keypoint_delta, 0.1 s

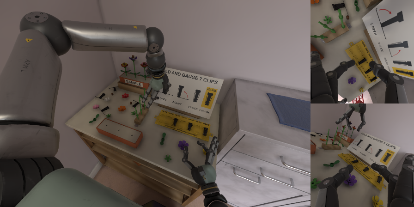R 170 524 256, -17 -2 99, 87 -48 13, 44, tips 0 -31 145, 23 101 131, 0 30 147, -23 103 129. L 33 427 507, 14 96 23, 81 -24 53, 34, tips 0 26 144, 23 -100 132, 0 -25 146, -23 -101 131. Base. Head 23 44. Camera 1417, 0 70 72, 100 0 0

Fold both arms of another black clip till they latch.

R500500500496503500504499501t500500500i500502498m500500500r500500500 L467484506501493521517502492t500500500i500497497m500500500r500498499 B500500500
